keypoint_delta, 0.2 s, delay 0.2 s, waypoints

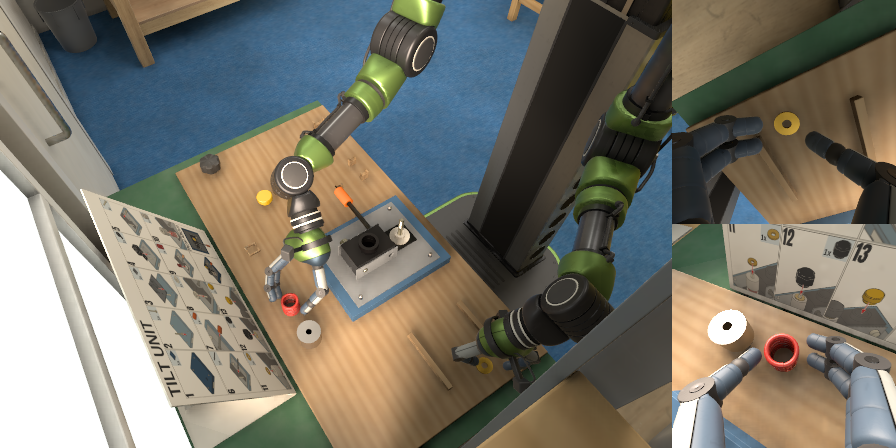R -119 844 390, -33 71 -62, -89 -1 46, 48, tips 0 -33 146, 12 32 147, -12 32 147. L 241 852 267, -1 100 0, -100 -1 -4, 40, tips 0 29 130, 12 -28 130, -12 -28 130. Base. Camera 886, -3 83 56, 100 4 0

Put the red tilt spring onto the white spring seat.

R500501501490499504511499493t500505500i500495500m500495500 L500500499505501502496501502t500500500i500501500m500501500 B500500501
